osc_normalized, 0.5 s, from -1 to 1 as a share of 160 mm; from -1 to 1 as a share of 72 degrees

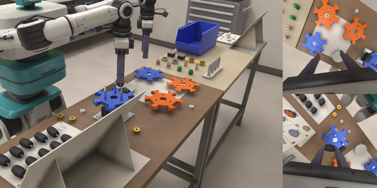R 486 39 1065, 0 -1 -100, -59 81 0, 43. L 409 373 1052, 0 0 -100, 54 -84 0, 87. Base. Camera 1008 -764 1520, -41 78 -48, 87 49 6

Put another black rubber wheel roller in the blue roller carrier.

[0.165, 0.256, -0.386, 0.002, 0.006, -0.115, 0.47, 0.000, 0.000, 0.000, 0.000, 0.000, 0.000, -0.36, 0.000, 0.000, 0.000]
